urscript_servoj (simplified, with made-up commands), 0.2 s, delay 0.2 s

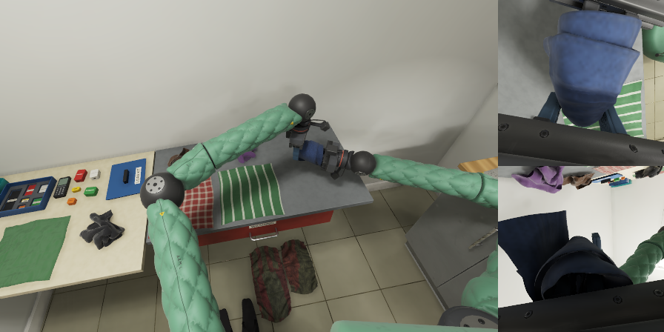R joints 72 69 -76 124 -119 -1 -161, 744 -192 945, 59 81 4, -81 59 -6, 12. L joints 99 11 -86 87 -82 95 -49, 760 -172 928, 1 0 -100, -81 59 -1, 45. Torso joints 449. Base. Camera 145 148 1645, 64 -13 -75, -28 -96 -7
right: servoj([1.2589, 1.2109, -1.3267, 2.1590, -2.0846, -0.0248, -2.8176])
right: rq_move(226)
left: servoj([1.7309, 0.1890, -1.5050, 1.5201, -1.4327, 1.6640, -0.8583])
left: rq_move(150)
set_torso([0.449])
set_base([0.000, 0.000, 0.0000])

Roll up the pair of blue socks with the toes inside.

right: servoj([1.2448, 1.2202, -1.3147, 2.1632, -2.2810, -0.0274, -2.6242])
left: servoj([1.7309, 0.1861, -1.5057, 1.5159, -1.4312, 1.6666, -0.8595])
set_torso([0.450])
set_base([0.000, 0.000, 0.0001])
